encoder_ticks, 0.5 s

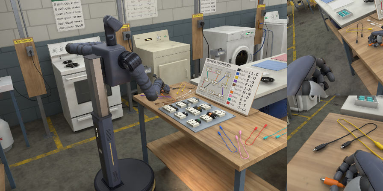R joints 25 -1 -47 73 -1 -48 71, 569 103 -12, 7 51 -86, 99 -15 0, 1, tips 18 34 106, 19 57 107, 6 43 73, -10 40 65, -21 39 58. L joints 80 121 -84 123 119 -51 -12, 320 432 271, -6 -33 -94, -99 17 0, 13, tips 17 -27 106, 18 -67 108, 6 -44 74, -10 -40 66, -21 -39 60. Torso joints 817. Base. Camera -756 -1612 865, 50 78 -38, 82 -57 -8
2338,2039,1517,2881,2041,1498,2851,1,18,34,106,19,57,107,6,43,73,-10,40,65,-21,39,58,2954,3422,1090,3443,3406,1468,1915,13,17,-27,106,18,-67,108,6,-44,74,-10,-40,66,-21,-39,60,817,0,0,2048

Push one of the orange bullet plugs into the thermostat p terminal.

2352,2043,1517,2929,2047,1416,2833,0,19,48,99,21,44,100,6,44,67,-10,40,59,-21,39,55,2954,3422,1090,3444,3406,1468,1915,13,17,-27,106,18,-67,108,6,-44,74,-10,-40,65,-21,-39,59,817,0,0,2048
